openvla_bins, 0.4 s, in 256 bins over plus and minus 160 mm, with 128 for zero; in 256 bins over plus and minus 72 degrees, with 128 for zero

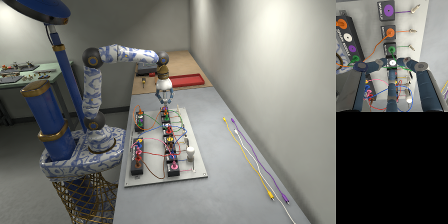R -14 -55 1136, 7 85 52, 87 20 -44, 25, tips 0 -20 146, 18 10 147, -18 10 147. Base. Camera 702, -7 -85 -52

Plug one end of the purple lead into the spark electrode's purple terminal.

128 128 128 128 128 128 46 128 128 128 128 128 128 128 128 128 128 107 128
